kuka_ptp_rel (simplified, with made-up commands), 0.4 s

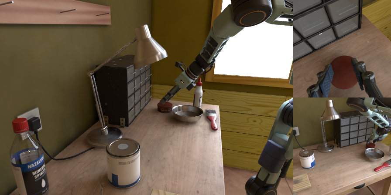R joints 6 82 -58 109 143 47 86, 400 -494 839, 38 -52 -77, -80 -60 1, 44. Torso joints 441. Camera 853 383 1192, -34 -88 -33, -93 36 1

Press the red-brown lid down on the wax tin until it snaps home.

PTP_REL {A1 0.11, A2 3.17, A3 0.68, A4 -1.55, A5 2.49, A6 0.30, A7 0.15}
SET_torso({t1 -1.2})
